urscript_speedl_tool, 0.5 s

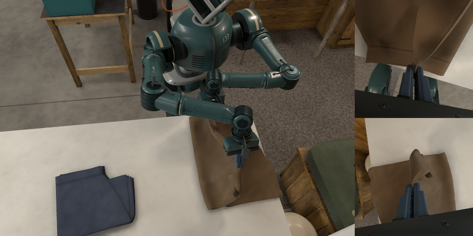R 225 875 418, 8 94 -32, -98 2 -21, 3. L 151 995 751, 0 100 0, -98 0 -20, 5. Base. Camera 1086, 0 82 58, 100 0 0

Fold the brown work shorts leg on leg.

speedl(in_tool([0.000, 0.000, 0.000, 0.00, 0.00, 0.00]), a=5) # right
rq_move(243) # right
speedl(in_tool([0.000, 0.000, 0.000, 0.00, 0.00, 0.00]), a=5) # left
rq_move(251) # left
set_base([0.005, 0.024, 0.018])
